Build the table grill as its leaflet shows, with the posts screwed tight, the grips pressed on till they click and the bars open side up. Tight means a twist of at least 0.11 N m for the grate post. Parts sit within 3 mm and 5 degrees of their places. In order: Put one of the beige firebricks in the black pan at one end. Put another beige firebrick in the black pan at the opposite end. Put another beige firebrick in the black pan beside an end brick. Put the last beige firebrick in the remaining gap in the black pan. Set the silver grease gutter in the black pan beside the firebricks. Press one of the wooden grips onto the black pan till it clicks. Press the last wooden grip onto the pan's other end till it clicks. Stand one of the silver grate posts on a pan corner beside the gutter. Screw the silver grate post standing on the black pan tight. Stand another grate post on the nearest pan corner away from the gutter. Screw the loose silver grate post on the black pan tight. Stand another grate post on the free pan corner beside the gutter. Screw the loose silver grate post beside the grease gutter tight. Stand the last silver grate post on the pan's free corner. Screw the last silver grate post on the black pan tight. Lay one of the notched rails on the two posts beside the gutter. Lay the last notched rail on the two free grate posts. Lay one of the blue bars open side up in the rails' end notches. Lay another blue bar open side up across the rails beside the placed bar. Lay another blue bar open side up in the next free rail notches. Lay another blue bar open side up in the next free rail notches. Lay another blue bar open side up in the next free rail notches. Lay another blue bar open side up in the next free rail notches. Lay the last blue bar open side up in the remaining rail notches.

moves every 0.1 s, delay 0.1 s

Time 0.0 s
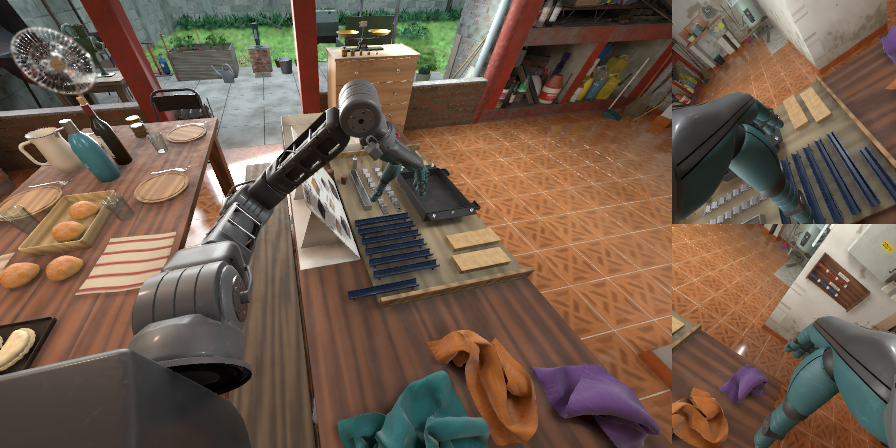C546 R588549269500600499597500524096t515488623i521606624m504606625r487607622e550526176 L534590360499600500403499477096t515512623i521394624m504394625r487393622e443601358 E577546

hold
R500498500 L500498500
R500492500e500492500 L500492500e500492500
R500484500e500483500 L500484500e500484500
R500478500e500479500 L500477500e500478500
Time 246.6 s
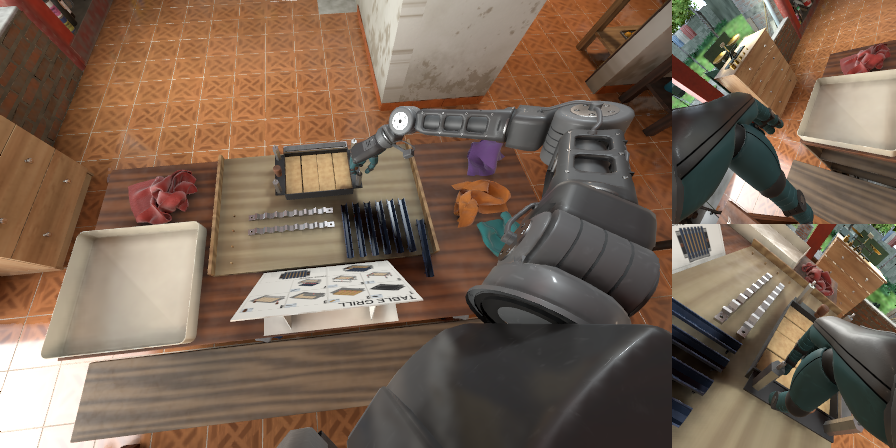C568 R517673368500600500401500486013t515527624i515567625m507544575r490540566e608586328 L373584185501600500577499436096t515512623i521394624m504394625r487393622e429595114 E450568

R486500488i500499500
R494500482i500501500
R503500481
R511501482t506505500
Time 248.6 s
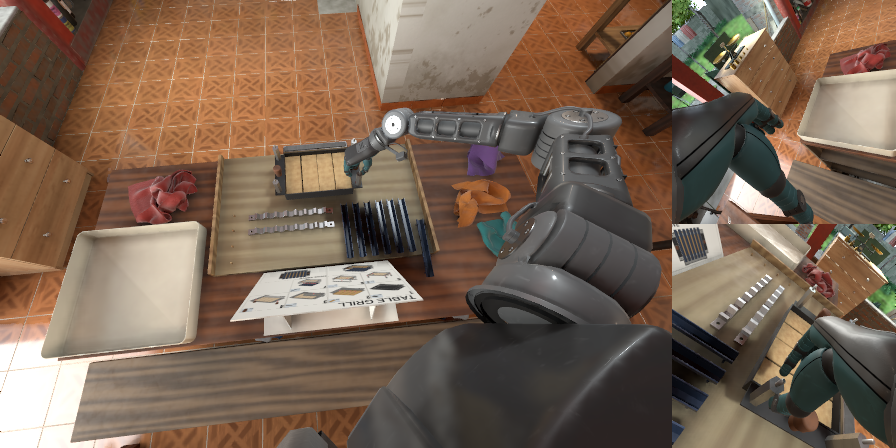C568 R513673364500600500401500486018t511522625i515566625m506544575r490540566e606588328 L373584185501600500577499436096t515512623i521394624m504394625r487393622e429595114 E450568

R510501482t505507499e507473503
R515501490t506509499
R517500504t502504499
R513499512t499500500
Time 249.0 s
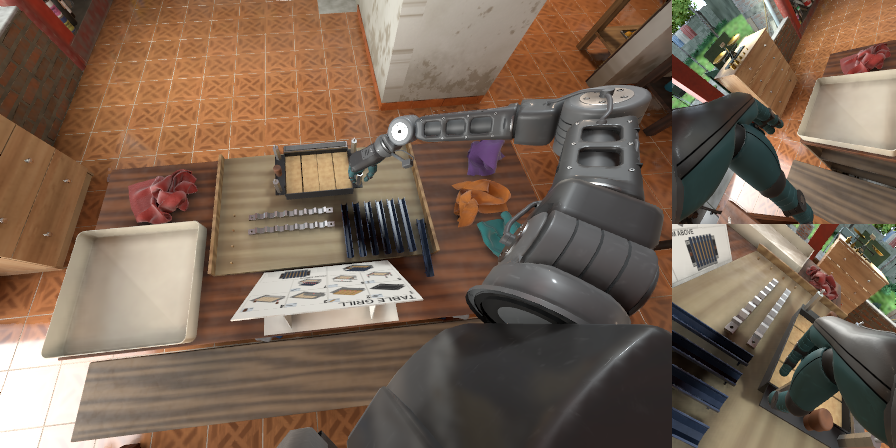C568 R518673360500600500401500486011t516529624i515566625m506544575r490540566e608580329 L373584185501600500577499436096t515512623i521394624m504394625r487393622e429595114 E450568

R506500517
R499501521
R492501520t500499500i499495499
R486500509i499492499
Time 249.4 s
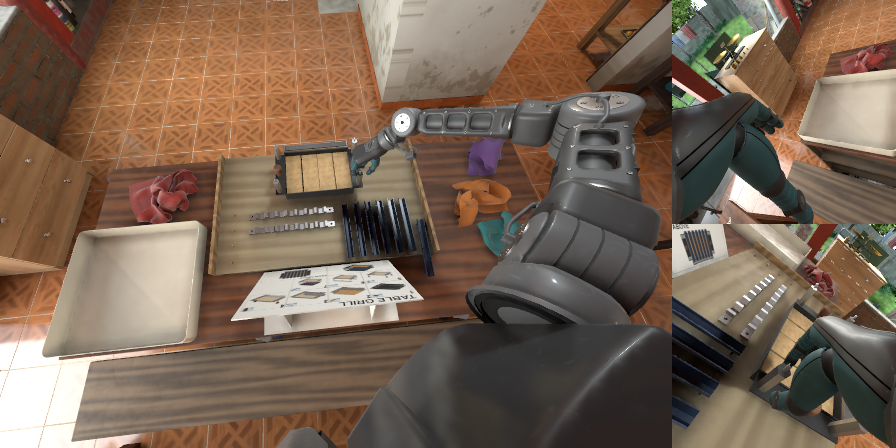C568 R518673367500600500401500486013t515528624i515569626m506544574r490540566e607585329 L373584185501600500577499436096t515512623i521394624m504394625r487393622e429595114 E450568

R482500496
R486500489i500499500
R494500483i500501500
R503501480i500501500
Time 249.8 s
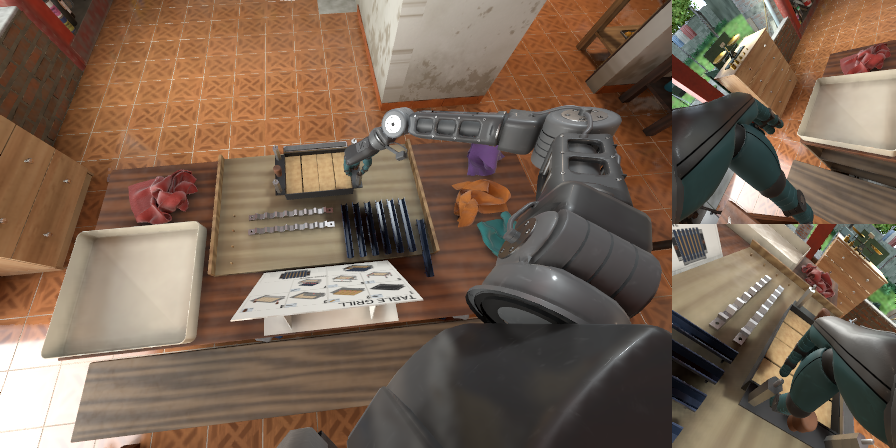C568 R513673365500600500401500486015t512525624i515566625m506544574r490540566e606589329 L373584185501600500577499436096t515512623i521394624m504394625r487393622e429595114 E450568

R510501482t506504500
R515501490t508507500
R516499503t503504500
R513499512t500501500
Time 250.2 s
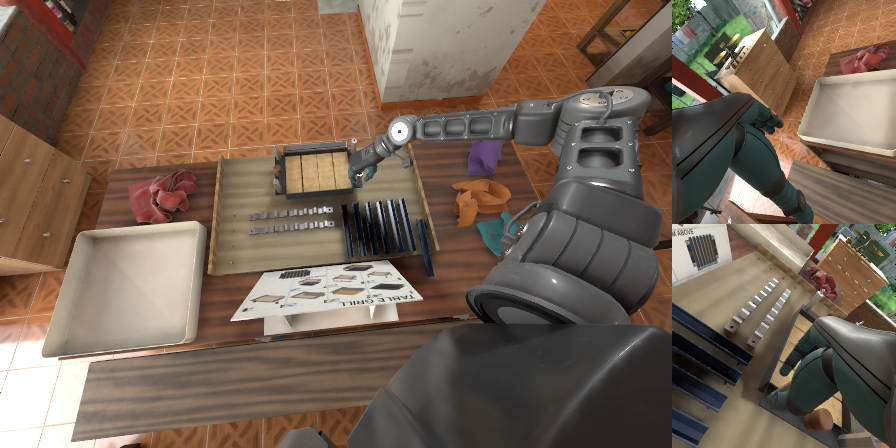C568 R519673360500600500401500486012t516528624i515566625m506544574r490540566e608578330 L373584185501600500577499436096t515512623i521394624m504394625r487393622e429595114 E450568

R506500517t499499500
R499501520
R492500520i499495499
R486500510t499500500i500492499
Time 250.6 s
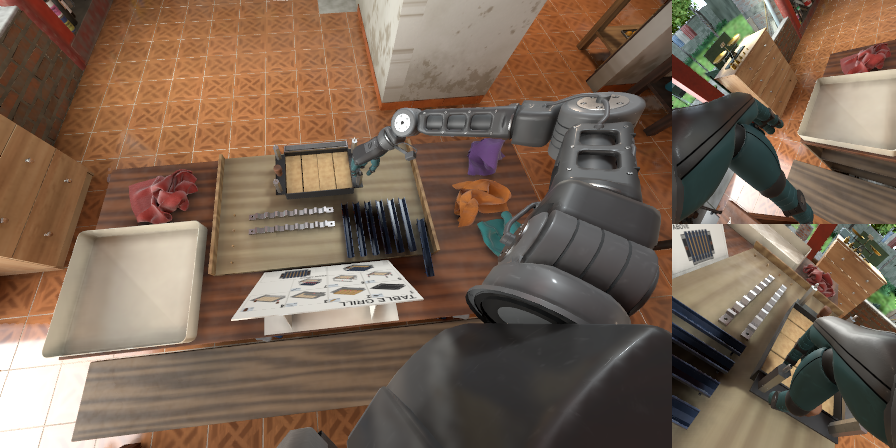C568 R519673367500600500401500486015t516527624i515571626m506544574r490540566e608582329 L373584185501600500577499436096t515512623i521394624m504394625r487393622e429595114 E450568

R482500497
R486501488i500499500
R494500482i500501500
R503501480
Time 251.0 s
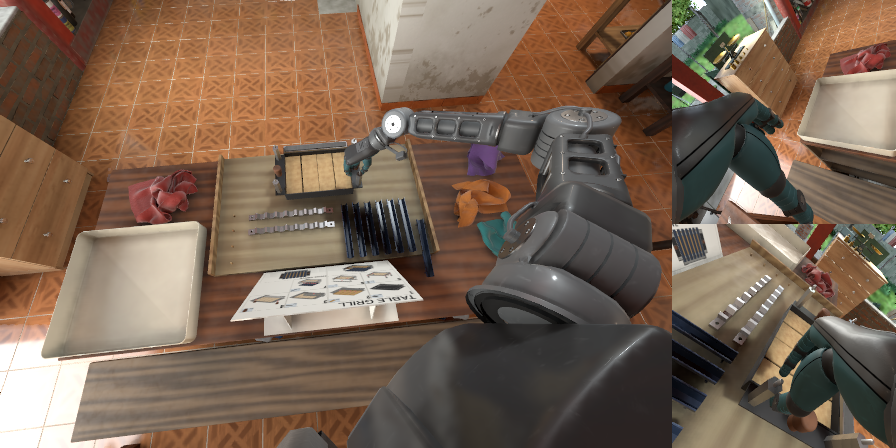C568 R513673365500600500401500486015t511525625i515565625m506544574r490540566e606589328 L373584185501600500577499436096t515512623i521394624m504394625r487393622e429595114 E450568

R510501482t507504500
R515501489t509507499
R516499503t504504499
R513499513t500501500
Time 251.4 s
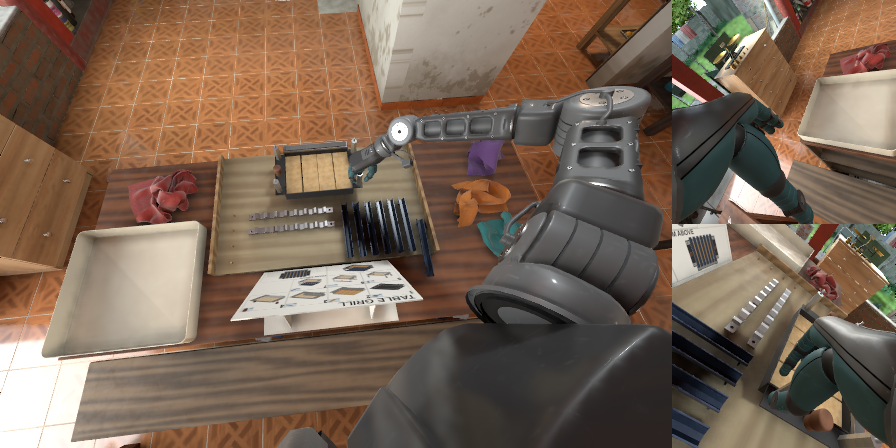C568 R518674360500600500401500486012t517528624i515566625m506544574r490540566e608580329 L373584185501600500577499436096t515512623i521394624m504394625r487393622e429595114 E450568

R506500518t498499500
R498500520
R492500520t499499500i499495499
R486501510i499492498
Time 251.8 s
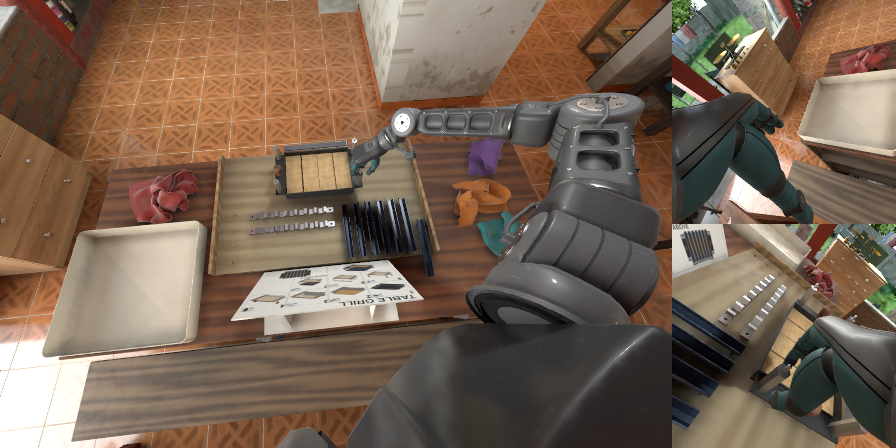C568 R519673367500600500401500486014t515528624i515571626m506544574r490540566e608582329 L373584185501600500577499436096t515512623i521394624m504394625r487393622e429595114 E450568

R482501496i500497499
R486500488
R495499483i500501500
R503500480i500501501
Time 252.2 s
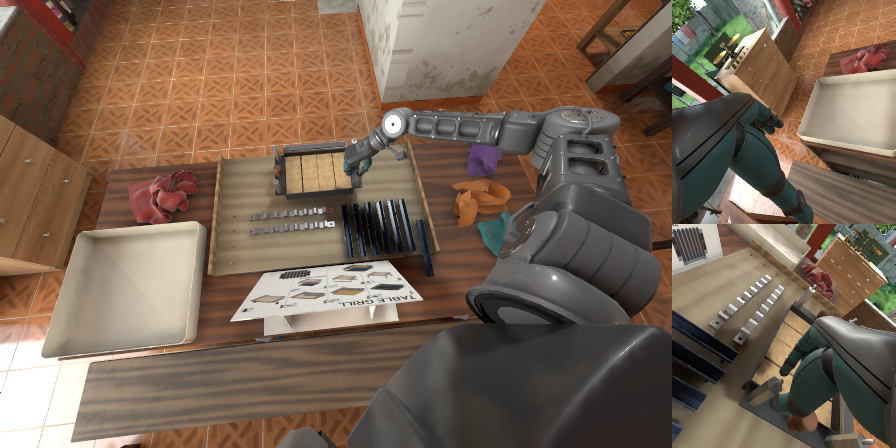C568 R513673365500600500401500486015t512524624i515566625m506544574r490540566e606589328 L373584185501600500577499436096t515512623i521394624m504394625r487393622e429595114 E450568

R510501482t506504500
R514501490t507507500
R516499503t503504500
R514499512t500501500
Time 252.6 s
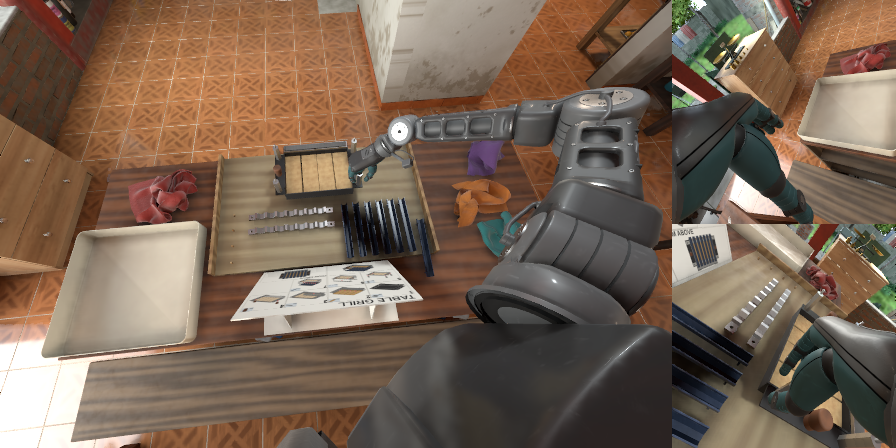C568 R518674360500600500401500486013t516528625i515567626m506544574r490540566e608580329 L373584185501600500577499436096t515512623i521394624m504394625r487393622e429595114 E450568

R506500518t499499500
R498500519e497519498
R491500515i499494499
R489500505i499492498
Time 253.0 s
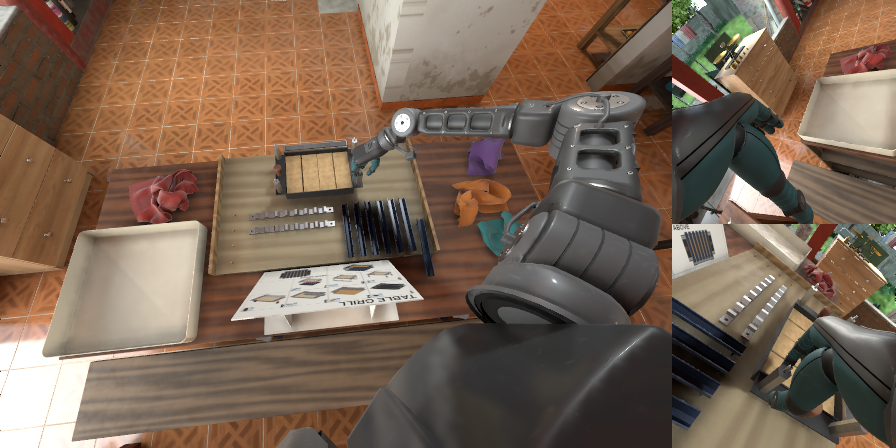C568 R519673366500600500401500486015t516527625i515572626m506544574r490540566e608582329 L373584185501600500577499436096t515512623i521394624m504394625r487393622e429595114 E450568

R492501498
Ri499500500
hold
hold
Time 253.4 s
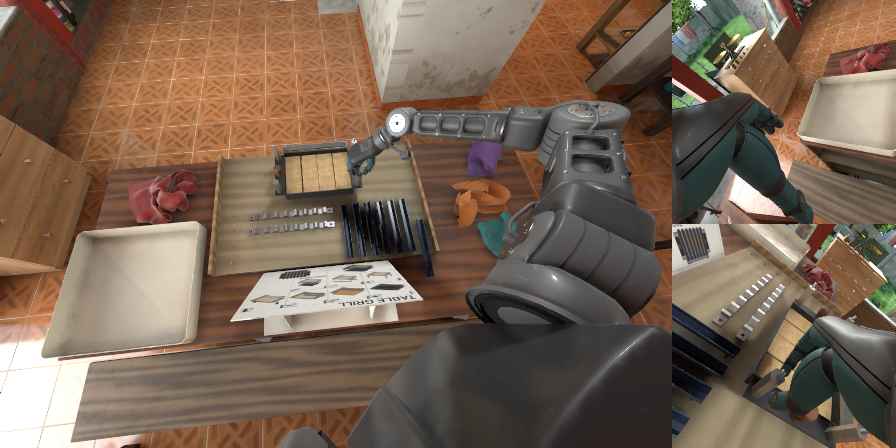C568 R516673366500600500401500486012t516527625i515566625m506544574r490540566e607586329 L373584185501600500577499436096t515512623i521394624m504394625r487393622e429595114 E450568

R493500499
R487500497
R491500489
R500500482
